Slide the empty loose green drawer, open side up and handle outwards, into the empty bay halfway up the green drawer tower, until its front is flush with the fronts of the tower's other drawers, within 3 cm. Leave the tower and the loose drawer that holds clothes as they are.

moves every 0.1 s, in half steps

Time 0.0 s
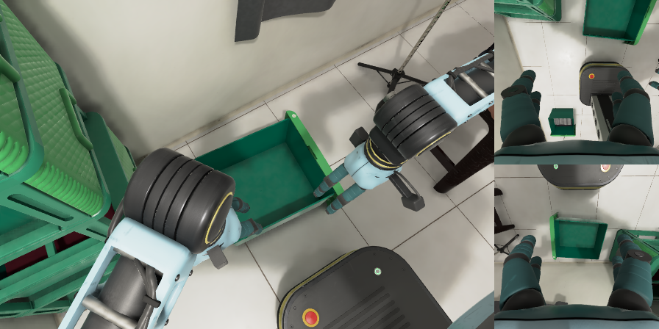C568 R550637296500600500414500448112t519434631i519566631m481566631r481434631e619591330 L488616267500600500586500552112t519566631i519434631m481434631r481566631e463572196

R501500499 L503498500
E504492
E514476
R503498500 E522461
E521462
L501500499
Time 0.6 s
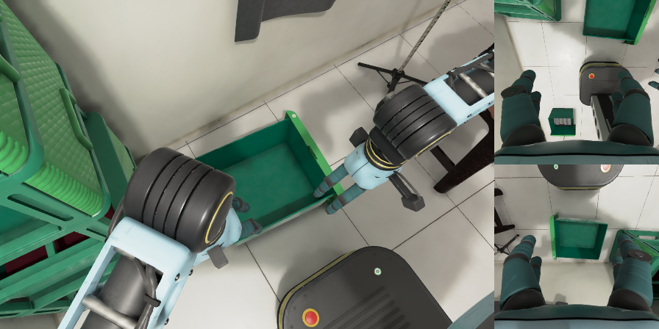C568 R551637296500600500414500448112t519434631i519566631m481566631r481434631e619591330 L489616267500600500586500552112t519566631i519434631m481434631r481566631e463572196

hold
hold
hold
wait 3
R505508506t500512500i500488500m500488500r500512500 L499510499501504501500
R509520513500500503500 L493524498503512503500
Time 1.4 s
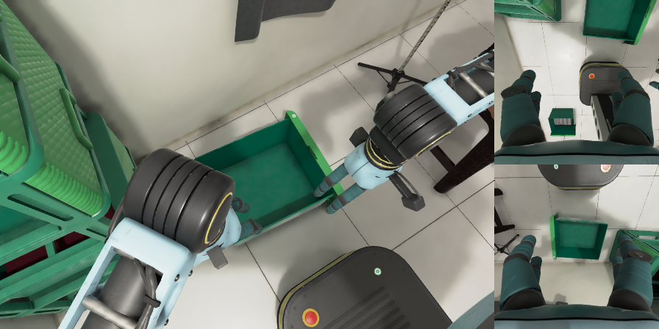C568 R551637297500600500414500448111t519437632i519564632m481564632r481436632e619591330 L488616267500600500586500551112t519566631i519434631m481434631r481566631e463572195

R516540529501502504500t500511500i500489500m500489500r500511500 L482548498505522506500
R522556542500502506500t500510499i500490499m500490499r500510499 L473568497507530507500
R530574557501504507500t500511500i500490500m500490500r500510500 L468584497507536510500
R535586565501504507500t500511500i500489500m500489500r500511500 L465592497507540510500
R538594568502504509500t500505500i500489500m500489500r500511500 L463596495508542512500
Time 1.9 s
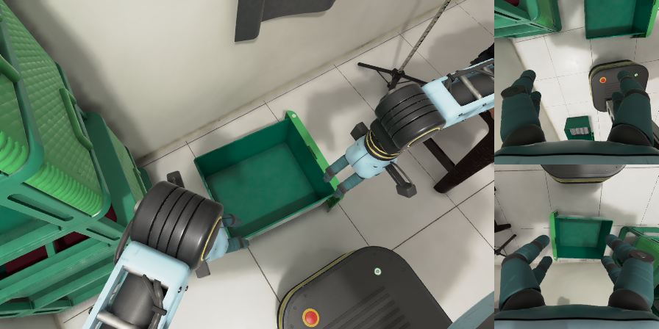C568 R555651306496600500414497450074t519456631i519546631m481546631r481454631e630596330 L482631266496600504595503531112t519566631i519434631m481434631r481566631e464576191

R538596571501504510500t500504500i500496500m500496500r500504500 L462596494509544510500
R539596573501504510500t500504500i500496500m500496500r500504500 L462596494511544512500
R537596574502504509500i500496500m500496500r500504500 L462596497511544512500
R537596574502504509500t500512499i500482498m500482498r500518498 L461596495509542510500
R537596574502504509500t500504499i500494499m500494499r500506499 L461596495509542510500
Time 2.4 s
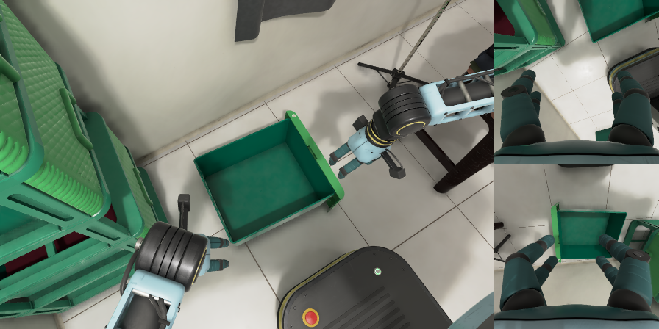C568 R563672322490600500413491452057t519463631i519536631m481536631r481464631e643600327 L474653266491599513600509499112t519566631i519434631m481434631r481566631e465579186

R539596573501504510500t500499500i500502500m500502500r500498500 L461594495509540510500
R538596571501504510500e519516488 L465588497509538510500
R538596571502504509500 L473570497508532509500
R536594573502504509500 L480548496505522506500
R534586567502504509500i500501500m500501500r500499500 L490526498504512504500
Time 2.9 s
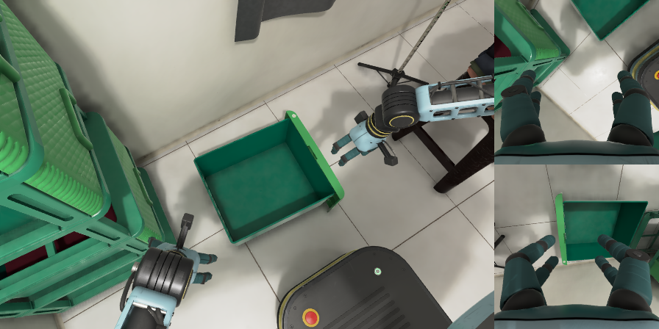C568 R570694338484599500412486455059t519462631i519538631m481538631r481462631e646605324 L467670265489597520595516474112t519566631i519434631m481434631r481566631e466583186

R528574558502504509500 L496510498
R522556542
R514538528503502506500
R508518515
R503506506
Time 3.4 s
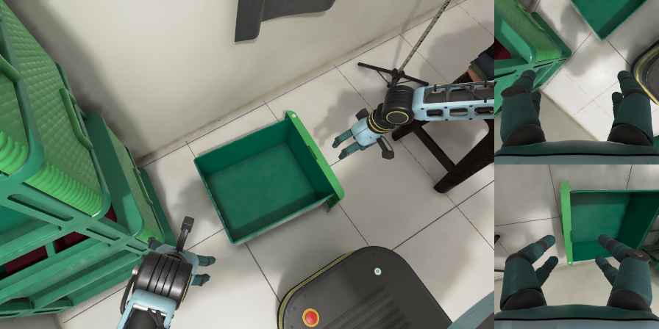C568 R575705347480598501412482456060t519462631i519538631m481538631r481462631e645609322 L466672265489597522594517472112t519566631i519434631m481434631r481566631e466583186

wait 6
L501498499
hold
hold
R501502499 L501500499
R501508499e496508501 L501508499e497506506
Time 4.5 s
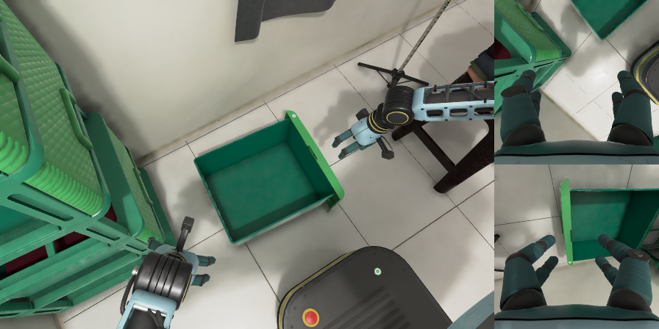C568 R575706348479598502412482456060t519462631i519538631m481538631r481462631e645609322 L466672265489597522595517472112t519566631i519434631m481434631r481566631e466583186

R500520497e496520501 L501520499e497518506
R499534499e496534501 L501534499e498534504
R500548500e494546500 L501548499e498546504
R500558500e493554498 L501558499e498552507
R501556499e496554498 L501556501e500554506
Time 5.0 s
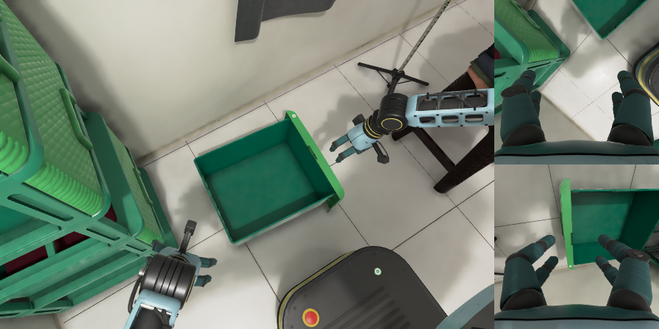C568 R575714347479598502412482456060t519462631i519538631m481538631r481462631e644616322 L466680265489597522595517472112t519566631i519434631m481434631r481566631e466590186

R501552499e497552500 L501552501e498552504
R503548500e500550500 L501548499e500550503
R501548501e497552500 L501548499e499550501
R500548500e500550500 L501548499e500550500
R500548500e497552500 L501548499e500552500
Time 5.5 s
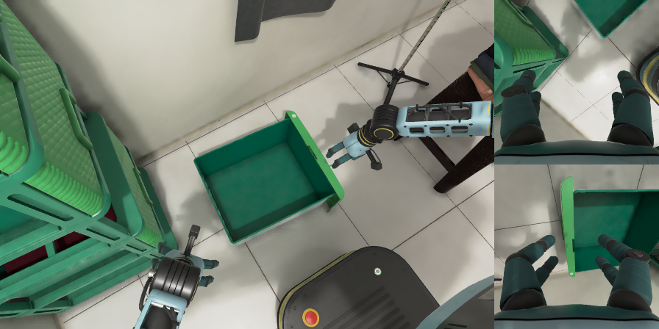C568 R575725347479598502412482456060t519462631i519538631m481538631r481462631e644628322 L466692265489597522595517472112t519566631i519434631m481434631r481566631e465601187

R501546499e499550501 L500546500e500550500
R501548499e497550500 L500548500e500550503
R501548499e497550500 L500546500e500548503
R500546500e497548500 L501546499e499548501
R500546500e499548501 L501546499e500548500
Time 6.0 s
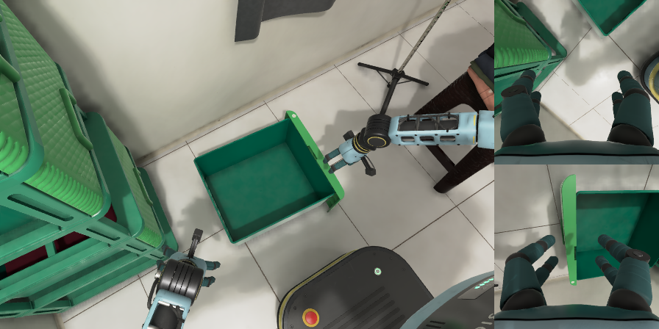C568 R575736347480598502412482456060t519462631i519538631m481538631r481462631e644638322 L466702265489597522595517472112t519566631i519434631m481434631r481566631e465612187

R500548500e497550500 L501548499e499550501
R501548499e499550499 L500548500e500550503
R501546499e499548499 L500546500e500548503
R501544499e499546501 L500542500e499546501
R500544500e499548501 L500544500e500548500
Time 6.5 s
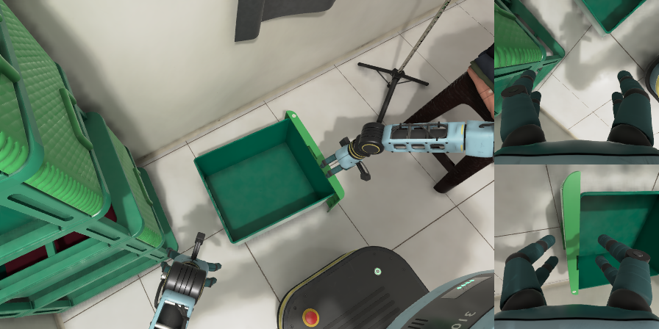C568 R575747347480598502412482456060t519462631i519538631m481538631r481462631e644649322 L466713265489597522595517472112t519566631i519434631m481434631r481566631e465622187

R500544500e500548503 L501544499e500548500
R500538500e504546502 L501538499e500548497
R501526499e504536502 L501526499e500536497
R500514500e501520501
hold
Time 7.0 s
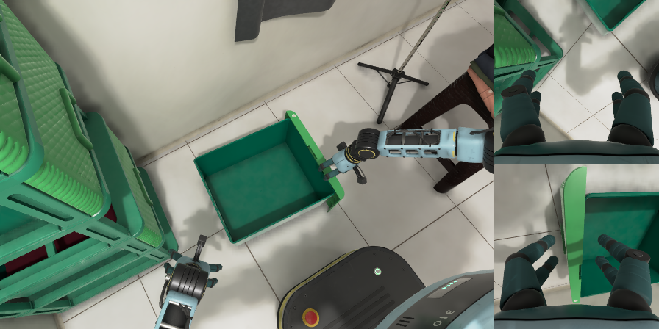C568 R575754347479598502412482456060t519462631i519538631m481538631r481462631e645657322 L466720265489597522595517472112t519566631i519434631m481434631r481566631e466631186

hold
hold
hold
R501510499
R501526499 L500500500
R501550499
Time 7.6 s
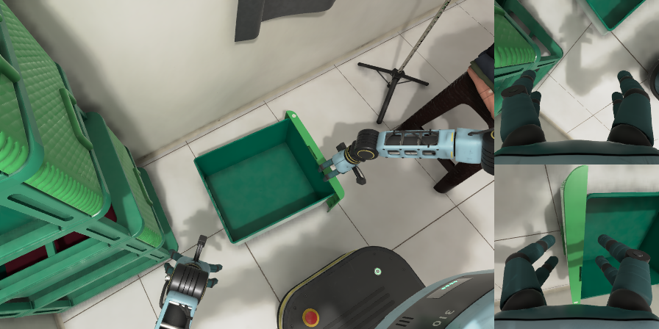C568 R575756347479598502412482456060t519462631i519538631m481538631r481462631e644658322 L466720265489597522595517472112t519566631i519434631m481434631r481566631e466631186

R501572499
R501582499
R503584497
R504572499501500499500
R501558499t500506500i500494500m500494500r500506500
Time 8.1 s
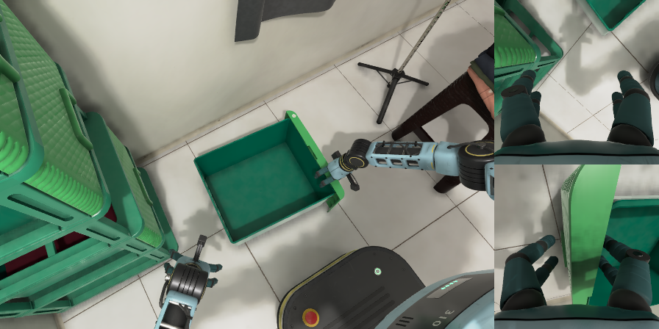C568 R575773347480598501412482456060t519462631i519538631m481538631r481462631e634667316 L466720265489597522595517472112t519566631i519434631m481434631r481566631e466631186

R501538499t500512500i500488500m500488500r500512500
R500524500t500512500i500488500m500488500r500512500
Rt500512500i500488500m500488500r500512500
R500506500t500502499i500495499m500495499r500505499
Rt500502499i500493498m500493498r500506498
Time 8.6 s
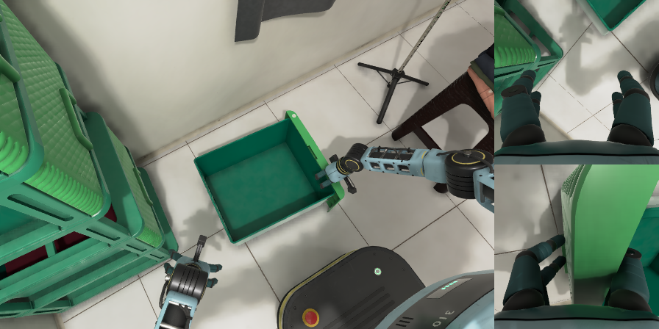C568 R575778347480598502412483456033t519477631i519526631m481526632r481476631e628670313 L466720265489597522595517472112t519566631i519434631m481434631r481566631e466631186

Rt500507498i500487497m500487497r500511497
Rt500509498i500487497m500486497r500512497
Rt500509498i500487496m500486496r500513496
Rt500509498i500486496m500485496r500514496
Rt500510497i500484495m500484495r500515495
Ri500483495m500482494r500516495
Rt500511497i500482494m500481494r500517494
Rt500512497i500481494m500480493r500519494
R503498500t500513496i500479493m500479492r500520493
R501490501500502503500i500478492m500477492r500521493
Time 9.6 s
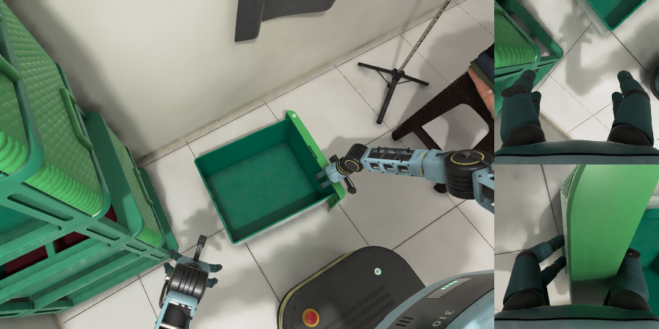C568 R575778347480598502412483456028t519478630i519523631m481523631r481478630e628670313 L466720265489597522595517472112t519566631i519434631m481434631r481566631e466631186

R498478504t500514495i500477491m500476491r500522492
R495454507500500508500t500515495i500476491m500475490r500523491
R491432511501500513500t500516494i500475490m500474489r500525490
R487412515501500516500
R476396519499500520500t500519493i500474489m500472488r500528488e562452533
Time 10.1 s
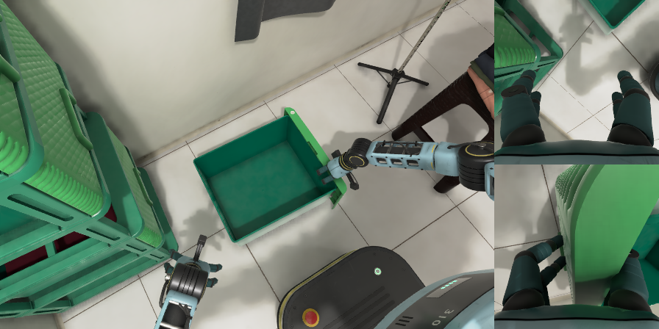C568 R574769349478597502412481457028t519476630i519521630m481523631r481477631e636665317 L466721265489597522595517472112t519566631i519434631m481434631r481566631e466631186

R469378523499500523500e554452532
R462374526497500524500t500523492i500475489m500470486r500530486e542454529
R455372530496500522500i500474488m500469485r500532485e527460524
R449376533495500521500t500524492i500472487m500468485r500533484e513462523
R446376533495498521500t500525491i500471486m500467484r500534483e508464520
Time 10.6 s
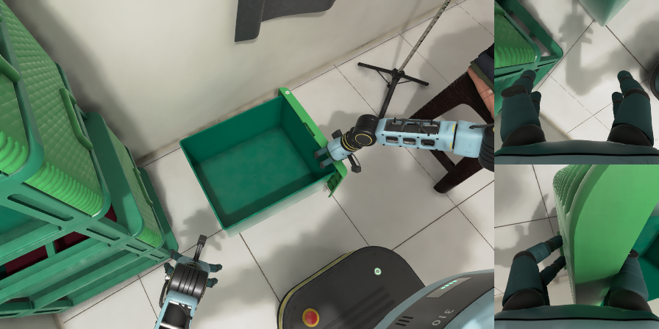C568 R566744355470595500414473458028t518476630i519520630m481523631r481477631e643655324 L466721265489597522595517472112t519566631i519434631m481434631r481566631e466631186

R445376534495498521500i500470485m500466483r500535482e499466520
R445374534496498520500i500469484m500465481r500536481e495466518
R443374533496498520500t500526490i500468484m500464481r500537481e491468517
R445376531495498521500t500527490i500467483m500463480r500538480e487468515
R448378531496498522500t500528489i500466482m500463479r500539478e484470515
